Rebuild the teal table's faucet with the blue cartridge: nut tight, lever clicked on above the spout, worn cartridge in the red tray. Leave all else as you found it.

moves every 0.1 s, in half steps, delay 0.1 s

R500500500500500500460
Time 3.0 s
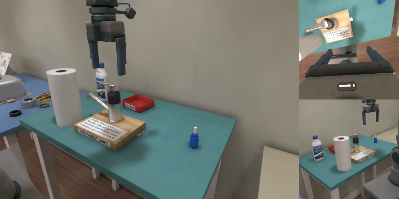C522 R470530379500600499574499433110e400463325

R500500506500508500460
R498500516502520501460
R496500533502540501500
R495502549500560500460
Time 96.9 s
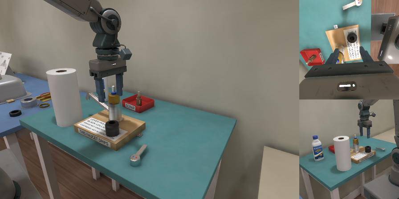C522 R468559389500600500439500421066e409464334

R502576484500490500500
R500544494500494500500
R501518498
R500504500
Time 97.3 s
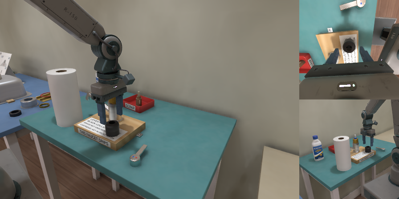C522 R468573386500600500445500416066e413464337

hold
hold
hold
R500518500
R497536501
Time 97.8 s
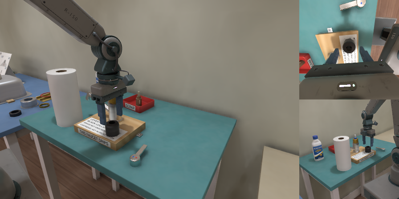C522 R468574386500600500445500416066e413465338

R499544502
R500540500
R500524500
R500508500
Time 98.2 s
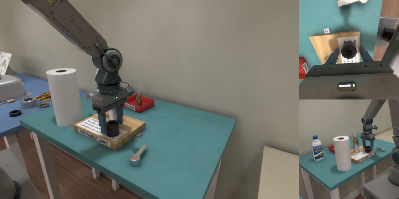C522 R468583386500600500445500416066e417466342

hold
hold
R500500500498500499475
hold
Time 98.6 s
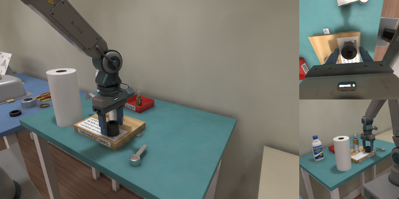C522 R468583386500600500445500416066e418466342

R500500500500500500500
hold
R500496500
R500478500
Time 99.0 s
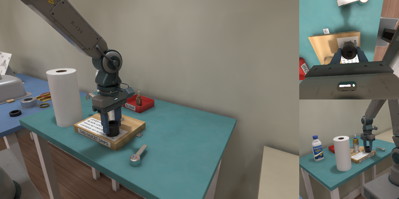C522 R468583386500600500445500416047e418466342

R500454500
R500418500
R499390502
R499378508
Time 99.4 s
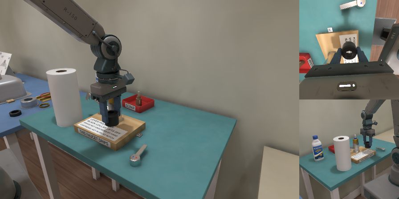C522 R468570386500600500445500416047e413464338

R497382520
R496394545
R495412571
R497454590
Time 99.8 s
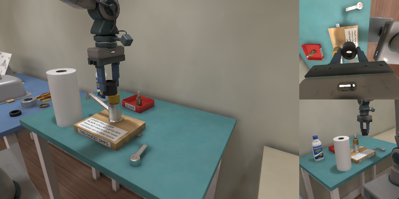C522 R467545393500600500445500417047e407463332

R495496594
R496524569
R498532533
R499520508
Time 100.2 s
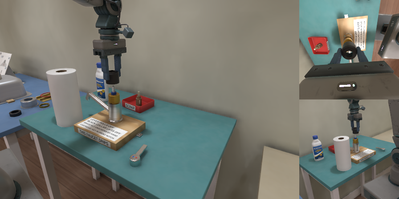C522 R467545409500600499445499417047e413465341

R499506502
hold
hold
R502520501
R502540501
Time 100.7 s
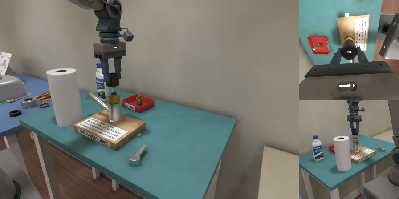C522 R466546410500600500445500417047e414465342

R502546501
R500542500
R500542500
R500542500
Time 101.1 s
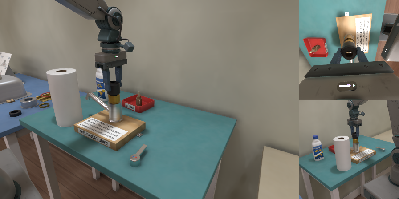C522 R467555410500600500445500417047e415466345

R500538500
R501530498
R500516500
R500504500
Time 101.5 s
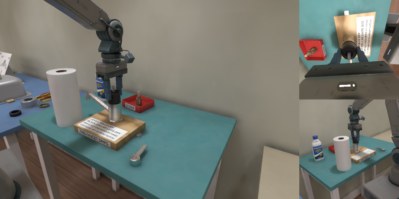C522 R467563410500600500445500416047e417467347

hold
hold
R500504500500500500516
hold
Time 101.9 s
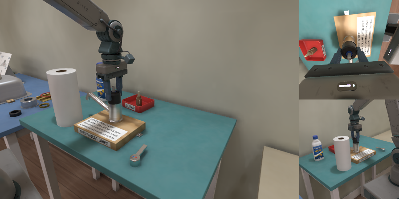C522 R467564410500600500445500416051e417467347

hold
hold
R500492500
R500480500
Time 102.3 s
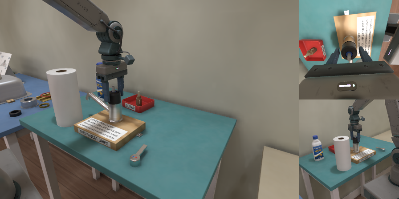C522 R467564410500600500445500416063e417467347

R500460500
R500436500
R506432485500510500500
R516444461500526500500
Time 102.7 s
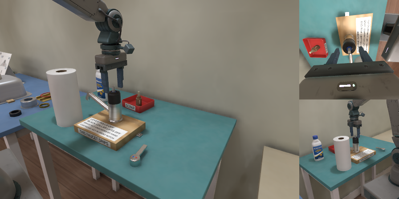C522 R467554410500600500444500417063e415466345

R529462434500542500500
R538482409499554502500
R542500396499558502500
R546516393500560500500
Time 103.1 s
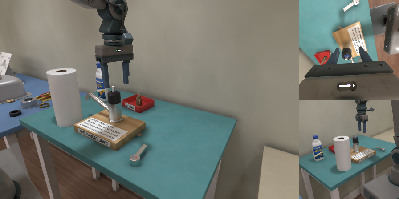C522 R473547394500600500420500440063e411464337

R544532397500560500500
R543546401500560500500
R541562406498562499500
R536580415498564499500
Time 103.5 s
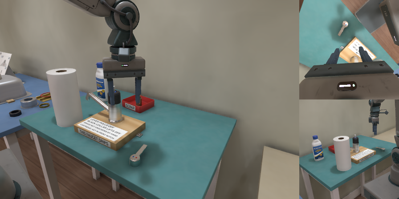C522 R483555371500600500402500482063e410463332

R529596434500564500500
R522608451500562500500
R514600469498554499500
R507576486498540499500
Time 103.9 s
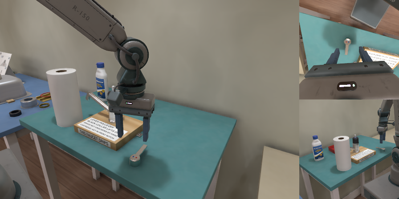C522 R488576358499600500404499529063e419465335

R501544496500524500500
R500516500
R500502500
hold
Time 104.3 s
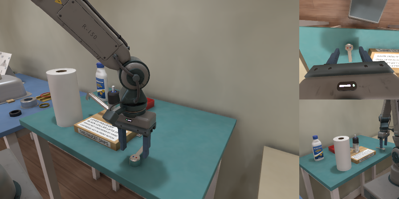C522 R489584357499600500410499543063e425467339

hold
R500518500
R501538498
R501546498
R498540499
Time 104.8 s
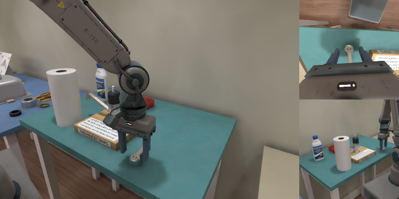C522 R489588357499600500409499542063e427468341

R500524500
hold
R500500500
hold
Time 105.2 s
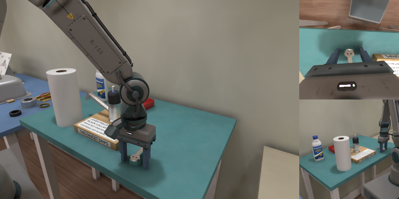C522 R489594357499600500409499542063e431470343

R500500500500500500460
R500500500500500500460
R500500500500500500460
R500500500500500500470
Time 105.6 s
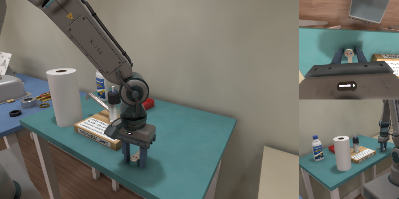C522 R489594357499600500409499542030e431470343

R500498500
R500484500
R500466500
R500436500
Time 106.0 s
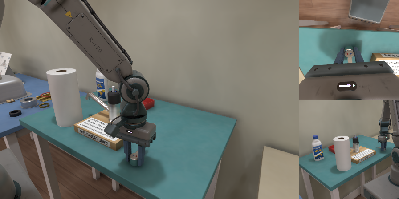C522 R489592357499600500409499542030e430469343

R500408500
R498392499
R497388503500494500500
R493388514500472500500
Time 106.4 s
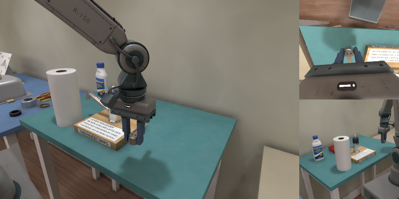C522 R489572357500600500409500542030e419465336

R486394533500446500500
R476410559500434500500
R467428579500430500500
R460446596500430500500
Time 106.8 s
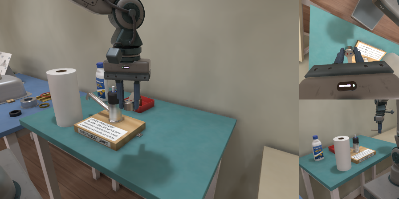C522 R485550366500600500400500504030e410463330

R457462606500430500500
R455478611500430500500
R452490612500428500500
R453504611500428500500
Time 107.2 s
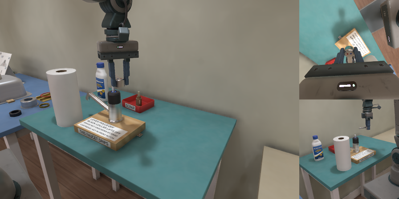C522 R475543389500600499412500452030e409463333

R458518604502434501500
R470528576502448501500
R482530542502466501500
R493520514500484500500
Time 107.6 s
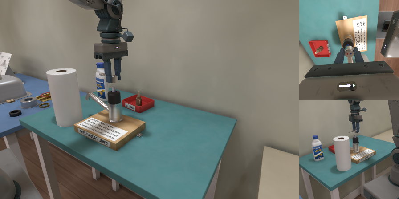C522 R467547409500600499442500419030e413465342

R499508504
R500500500500500500500
hold
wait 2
R503508499500502500500
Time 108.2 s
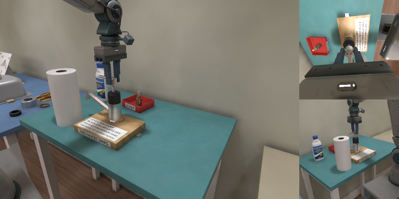C522 R467549410500600499445500416030e414465343

R503516499500504500500
R503520499
R502520501
R501520498
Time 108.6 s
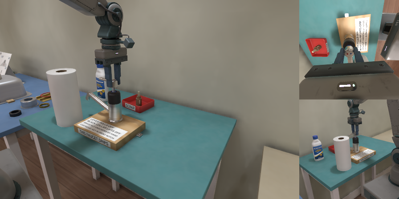C522 R467552410500600499444500417030e414466344

R503518499
hold
R501504498
hold
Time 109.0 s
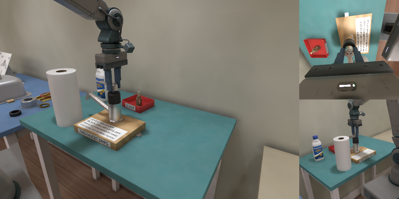C522 R467555410500600500444500417030e415466345

hold
R501512498
R500520500
R502526501
R502532501
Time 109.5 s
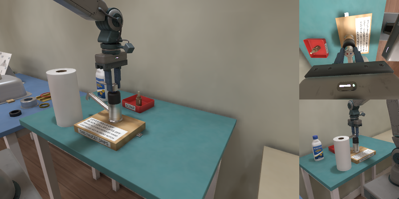C522 R467555410500600500444500417030e415466345

R502534501
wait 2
R502524501
R500514500
R500504500
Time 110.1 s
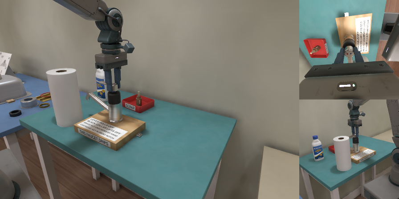C522 R467555410500600500444500417030e415466345

R500494500
hold
R502492501
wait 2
R502492501503500499536
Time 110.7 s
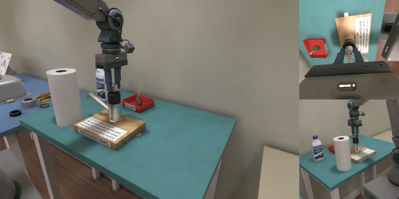C522 R467555410500600499444499417030e415466345

hold
hold
hold
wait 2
R498500499500500500500
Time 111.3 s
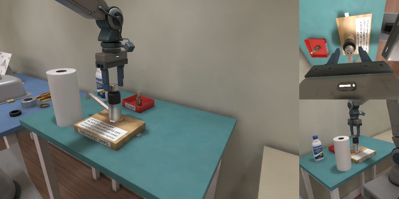C522 R467554410500600500444500417066e415466345

hold
hold
hold
R501474498
R498442495
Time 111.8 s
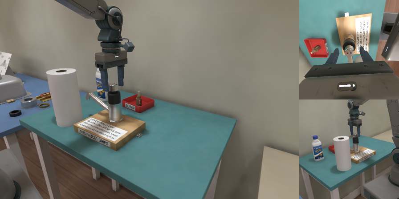C522 R467554410500600500444500417066e415466344

R483412472
R466402449
R466416447
R477442464
